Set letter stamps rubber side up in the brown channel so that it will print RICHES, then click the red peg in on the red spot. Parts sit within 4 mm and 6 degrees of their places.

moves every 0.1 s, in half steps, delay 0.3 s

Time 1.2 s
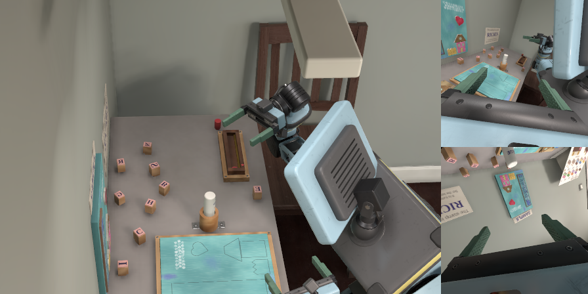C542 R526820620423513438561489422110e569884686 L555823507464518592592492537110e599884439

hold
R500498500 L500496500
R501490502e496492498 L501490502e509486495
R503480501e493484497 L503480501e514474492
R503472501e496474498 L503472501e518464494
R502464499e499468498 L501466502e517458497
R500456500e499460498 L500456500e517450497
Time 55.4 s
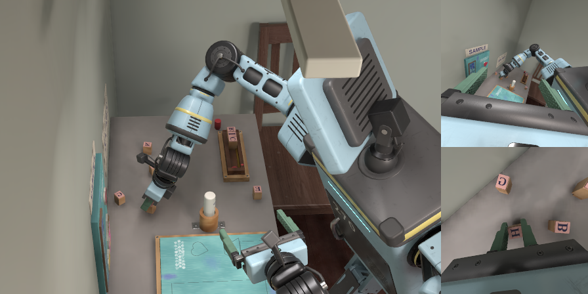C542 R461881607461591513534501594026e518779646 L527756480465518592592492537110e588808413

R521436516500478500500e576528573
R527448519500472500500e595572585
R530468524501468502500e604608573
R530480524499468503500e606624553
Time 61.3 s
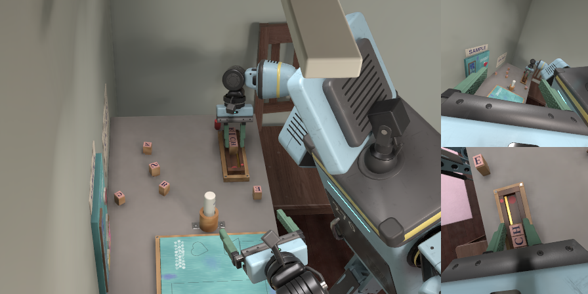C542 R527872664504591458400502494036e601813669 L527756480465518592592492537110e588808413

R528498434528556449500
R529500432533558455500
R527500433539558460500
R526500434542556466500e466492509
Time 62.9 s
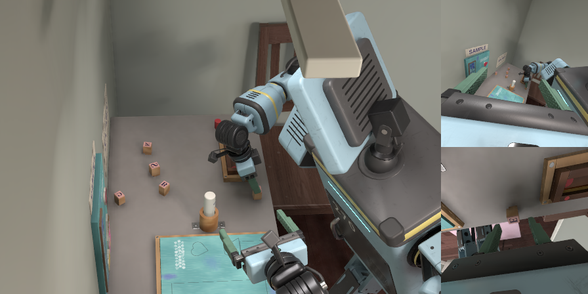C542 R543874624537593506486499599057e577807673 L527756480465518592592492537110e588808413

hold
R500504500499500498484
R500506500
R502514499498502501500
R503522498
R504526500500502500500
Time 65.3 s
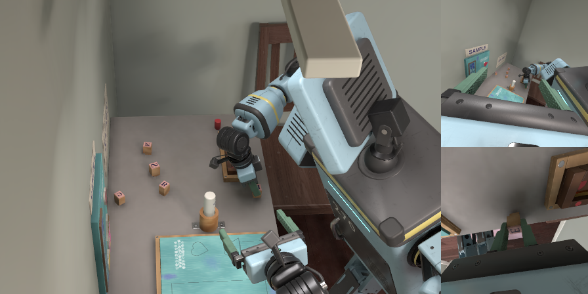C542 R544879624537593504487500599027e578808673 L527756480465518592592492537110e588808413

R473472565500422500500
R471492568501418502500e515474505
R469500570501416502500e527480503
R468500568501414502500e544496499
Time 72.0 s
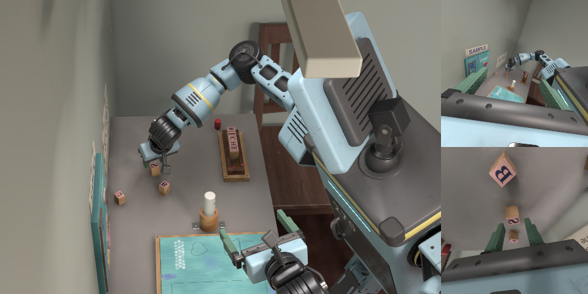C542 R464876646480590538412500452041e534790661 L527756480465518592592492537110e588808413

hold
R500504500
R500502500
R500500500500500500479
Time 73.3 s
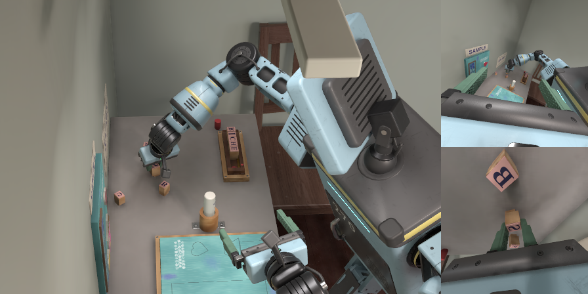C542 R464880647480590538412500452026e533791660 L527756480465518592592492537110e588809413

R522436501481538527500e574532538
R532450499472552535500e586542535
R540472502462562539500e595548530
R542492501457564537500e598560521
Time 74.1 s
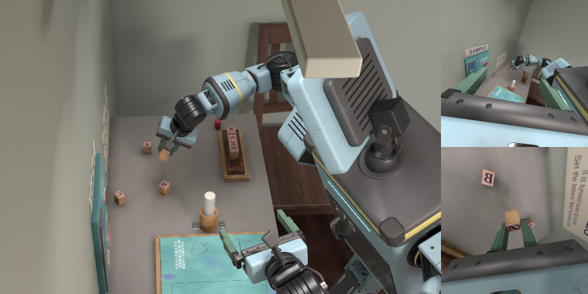C542 R475864648463590522410460515026e561804671 L527756480465518592592492537110e588808413

R547500500443564506500
R548500499442564500500
R548500499442566493500
R550500498445564486500
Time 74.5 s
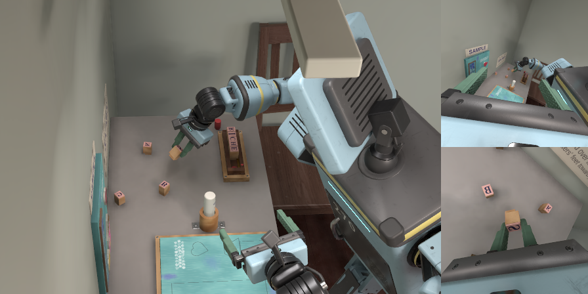C542 R485864648458591503437468571026e581819670 L527756480465518592592492537110e588808413

R551500500447564481500
R551500500447564473500
R552500502450564467500
R552500502456564461500
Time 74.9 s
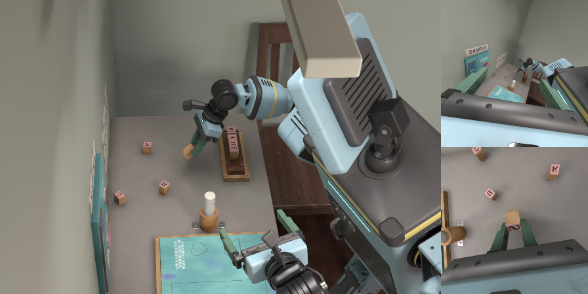C542 R496864648460590484480508598026e593830664 L527756480465518592592492537110e588808413

R552500502460564456500
R553500503465564453500
R556500504470566450500
R556500504476566447500e514480508
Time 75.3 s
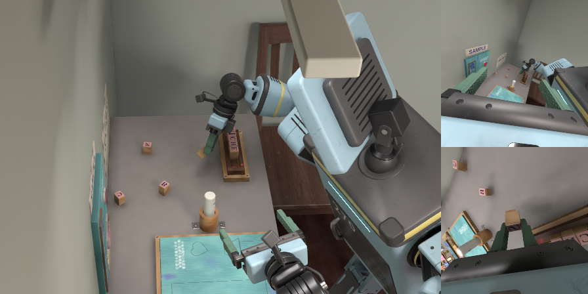C542 R508864648472590468534541585026e599834660 L527756480465518592592492537110e588808413

R554500505482564443500e516454523
R551500504487562443500e514446527
R543502505494554450500e514446524
R533506504498542462500e507454519
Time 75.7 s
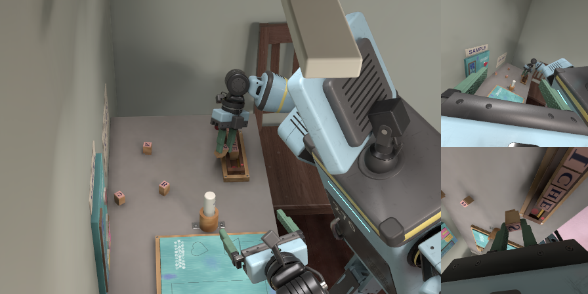C542 R520864649488590459582532547026e602832660 L527756480465518592592492537110e588808413

R520514502500524477500
R508518502501510490500
R503516501501504497500
R500512500
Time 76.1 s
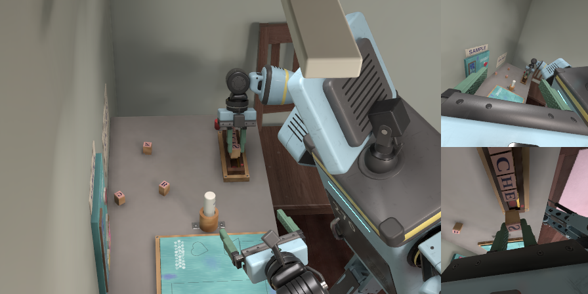C542 R528865649502590457599505514026e604821665 L527756480465518592592492537110e588808413

hold
hold
hold
hold
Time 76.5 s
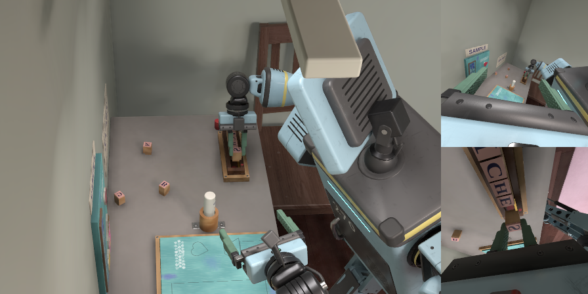C542 R529868650504590457600500509026e605821665 L527756480465518592592492537110e588808413

hold
R499502503
R499506505
R498510508
R497512511
R497512511
R498512508
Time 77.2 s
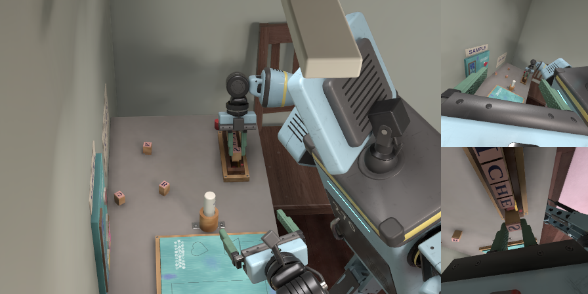C542 R529869650504590457600500509026e604821665 L527756480465518592592492537110e588808413

R499512505
R499510503
R498506501
R496504500
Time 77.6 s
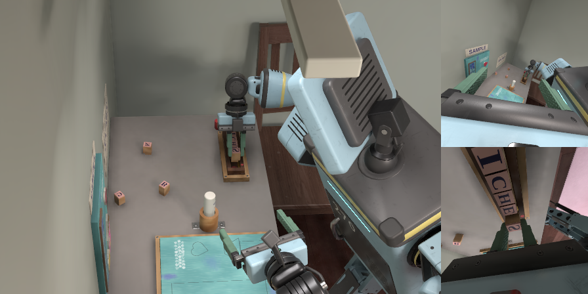C542 R528872652504590457600500509026e604822665 L527756480465518592592492537110e588808413

R496506500
R498508501
R499512503
R498514504
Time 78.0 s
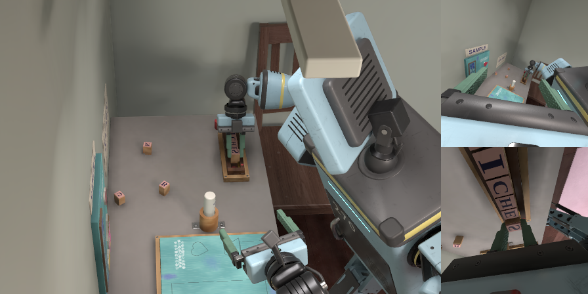C542 R528873653504590457600500509026e603822665 L527756480465518592592492537110e588808413

R498512504
R498510504
hold
hold
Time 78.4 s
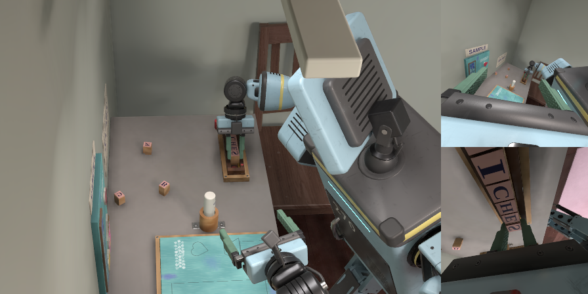C542 R528876653504590457600500509026e603823665 L527756480465518592592492537110e588808413

hold
R498504501500502500510
R498502501
R500492500
R501480502
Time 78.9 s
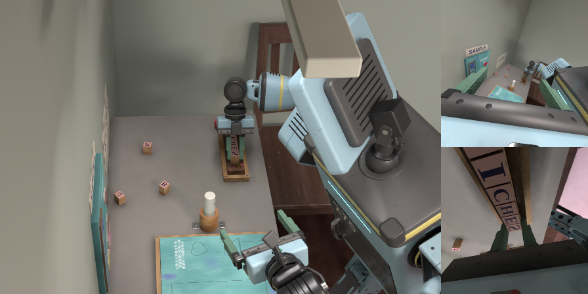C542 R528876654504590457600500509026e603823665 L527756480465518592592492537110e588808413

R499464510503500501500
R493456523507500500504
R485470553514498501500
R475488587522498501507
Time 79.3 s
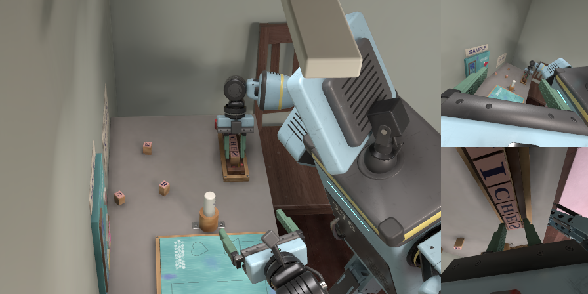C542 R528874654503590457600500508036e603822665 L527756480465518592592492537110e588808413

R468498614529500501500
R462504632532500502500
R461510637533500504500
R462516632533500504500
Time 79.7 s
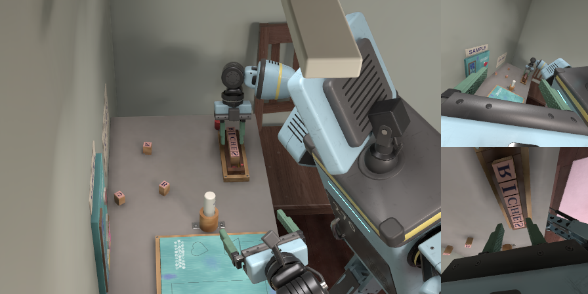C542 R524868665503594466600500509047e599818668 L527756480465518592592492537110e588808413

R471524608529500501500e455480510
R478530581524500502500
R488524547
R495516519507500500500
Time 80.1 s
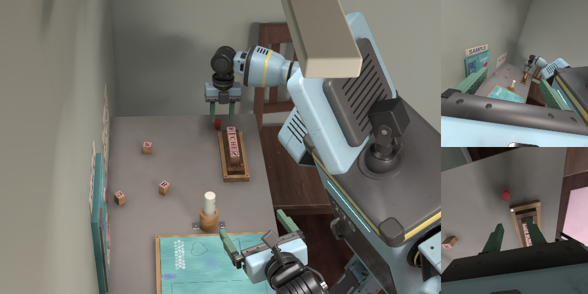C542 R516869694501599488600500509047e588813671 L527756480465518592592492537110e588808413

hold
hold
hold
hold
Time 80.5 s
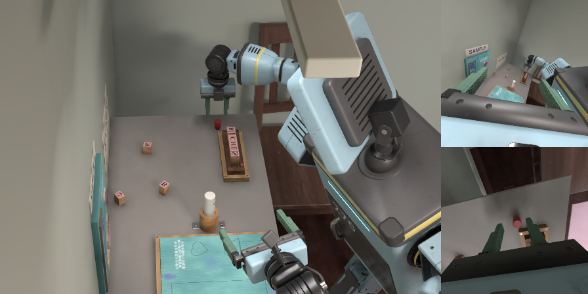C542 R513874705500600499600500509047e583811672 L527756480465518592592492537110e588808413

hold
R501502497500500500494
R503506493
R506514490
R506522487498498501500
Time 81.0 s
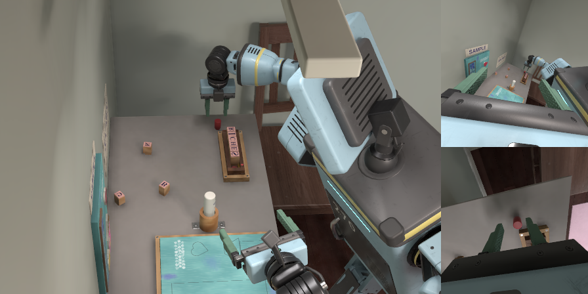C542 R513874705500600500600500509047e583811672 L527756480465518592592492537110e588808413

R504526491
R502528496500500500497
R502522499
R502514499
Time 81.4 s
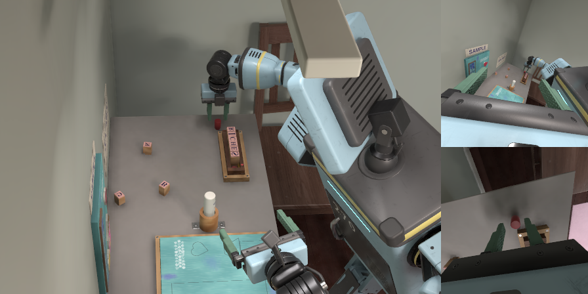C542 R514878703500600500600500510041e585813672 L527756480465518592592492537110e588808413

R500508500
hold
hold
R500500500500500500462
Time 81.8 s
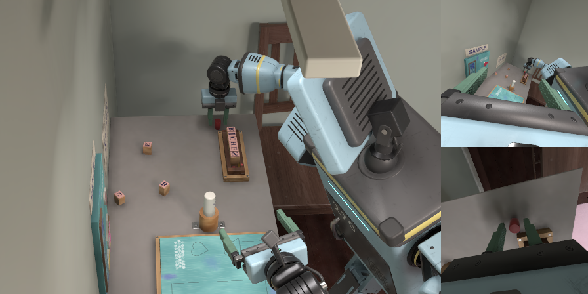C542 R514882702500600500600500510038e585814671 L527756480465518592592492537110e588808413

hold
hold
hold
hold
hold
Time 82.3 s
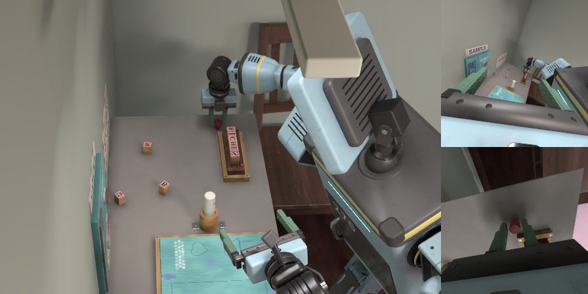C542 R514882703500600500600500510023e585815671 L527756480465518592592492537110e588808413

R500488500
R502474499
R502452492
R505432481
R511430456
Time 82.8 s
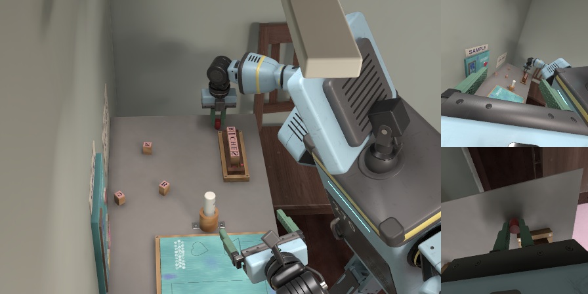C542 R514881703500600500600500510020e585814671 L527756480465518592592492537110e588808413

R517444431e541486499
R524468407e545498494
R526488391e543506491
R526498384e538510489
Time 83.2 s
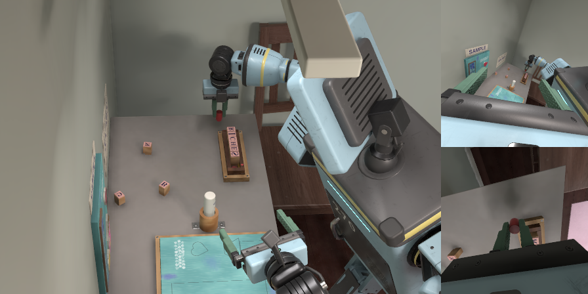C542 R516869697500600500600500510020e590811672 L527756480465518592592492537110e588808413

R527500381e533510489
R528500383
R527500389
R523504405
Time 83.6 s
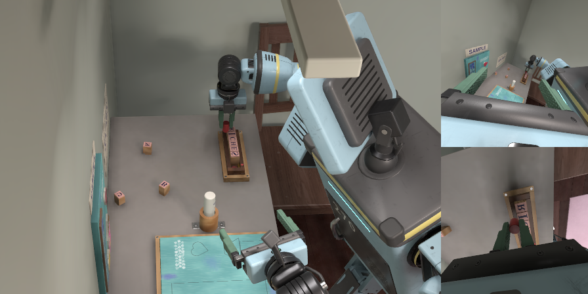C542 R521864675500600501600500510020e599812670 L527755480465518592592492537110e588808413

R518510424
R509518453
R506522478
R500518493
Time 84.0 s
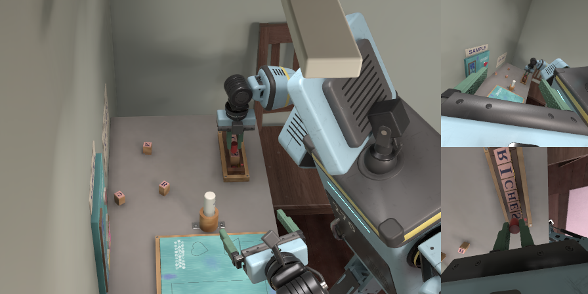C542 R527864652500600501600500510020e603814668 L527756480465518592592492537110e588808413

R499512498
R500506500
hold
hold
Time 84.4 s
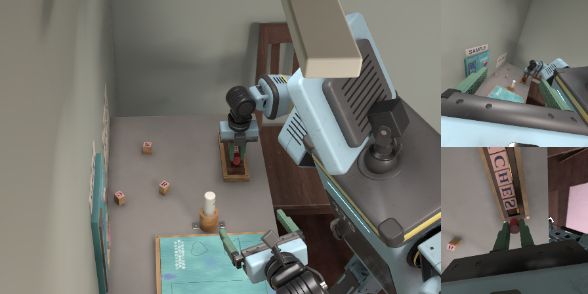C542 R528868646500600500600500509020e603816668 L527756480465518592592492537110e588808413

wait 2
R499502503
R499506505
R497508511
R498510515
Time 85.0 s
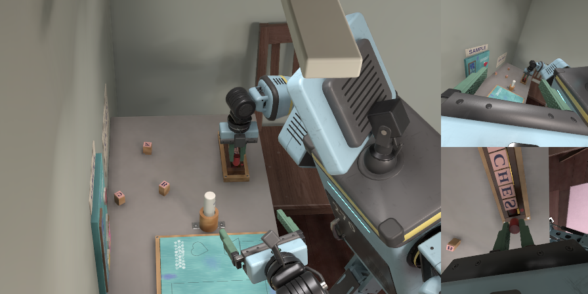C542 R528869646500600500600500510020e603816668 L527756480465518592592492537110e588809413

R498512515
R497514511
R499512505
R498510501
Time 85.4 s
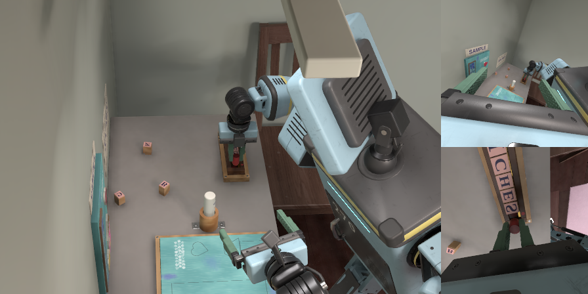C542 R528871648500600500600500510020e603816667 L527756480465518592592492537110e588809413

R499510498e497496502
R498512497
R498512497
R498514497
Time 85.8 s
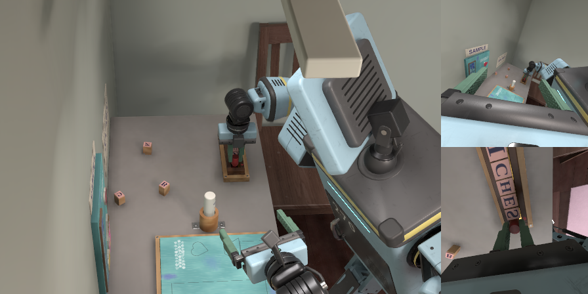C542 R527874649500600500600500510020e604817667 L527756480465518592592492537110e588809413

R498514497
R499508498
R499504498
hold
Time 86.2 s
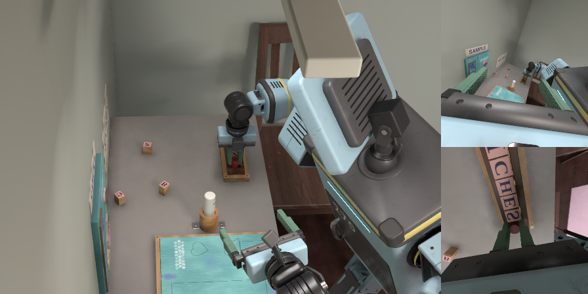C542 R527876649500600500600500510020e603817667 L527756481465518592592492537110e588808413

hold
R499510498
R499518498
R499524498
R499530498
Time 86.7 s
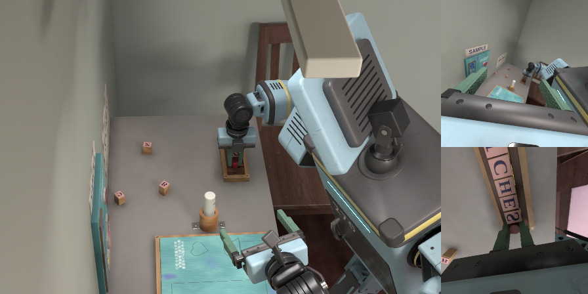C542 R527877649500600500600500510020e603817667 L527756480465518592592492537110e588808413

R499536498
R499542498
hold
R499544498
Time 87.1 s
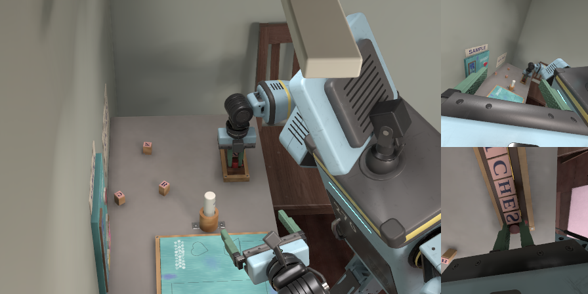C542 R527877649500600500600500510020e603817667 L528756480465518592592492537110e588809413

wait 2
R499534498
R500524500
R500514500
R500502500
R500498500
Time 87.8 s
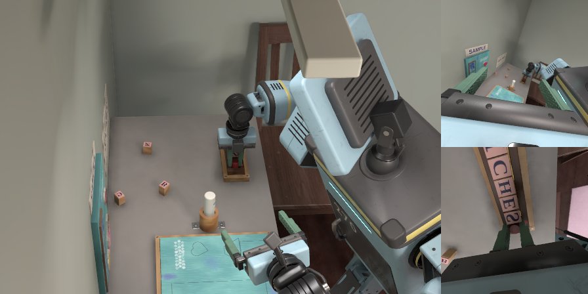C542 R527877649500600500600500510020e603817667 L528756480465518592592492537110e588809413

R499494498
hold
R499494498
hold
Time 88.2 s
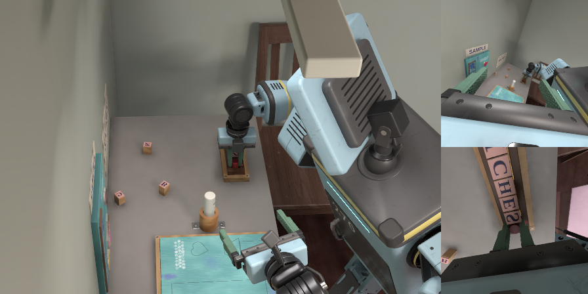C542 R527877649500600500600500510020e603817667 L527756480465518592592492537110e588809413

hold
hold
R500502500
R500506500500500500514
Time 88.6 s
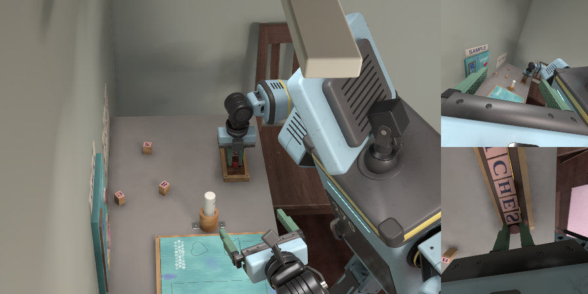C542 R527877649500600500600500510020e603817667 L527755481465518592592492537110e588808413

R500506500
hold
hold
R502500499
R502490499
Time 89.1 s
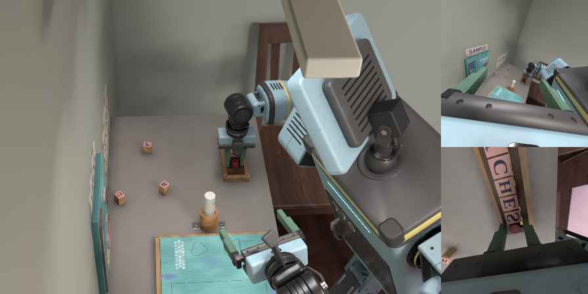C542 R527878649500600500600500510034e603817667 L527756480465518592592492537110e588808413

R501476502501500502506
R499450503505500504500
R498428504510500508536
R496418505519500517500e515478502
R494420506524500521500
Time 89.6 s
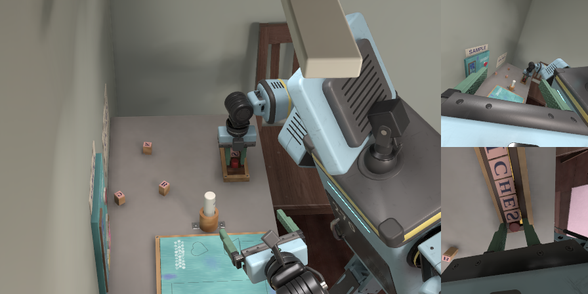C542 R527875649499600500600501510034e604817667 L527756480465518592592492537110e588808413

R496442505519500517500
R498468504512502512500
R498486504
hold
